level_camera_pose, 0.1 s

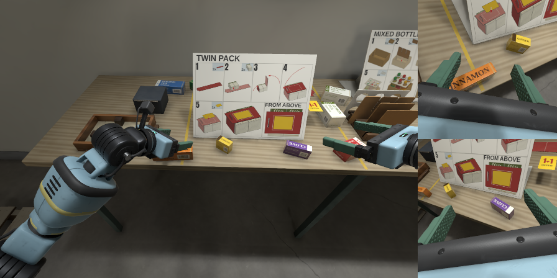R 335 328 335, -43 44 79, 88 0 48, 110. L -96 417 406, 48 58 66, 81 -1 -58, 80. Base. Head 0 46. Camera 528, 0 72 70, 100 0 0
R584582334457544579588500548110 L476604352548558566581499442080 B500500500 E500500

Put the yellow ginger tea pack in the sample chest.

L476604351 B509469496 E499500
